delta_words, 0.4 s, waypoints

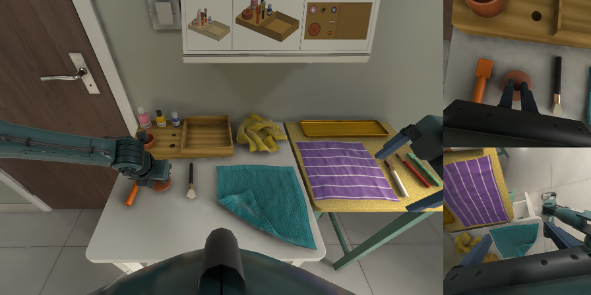R 354 332 238, -17 98 9, 0 9 -100, 110. L -191 511 363, 3 93 37, 100 -1 -8, 16. Base. Head 0 46. Camera 538, 0 72 70, 100 0 0

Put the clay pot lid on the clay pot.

L left 7 up 41 away 13 ccw 1 close 6 B500500500 E500500
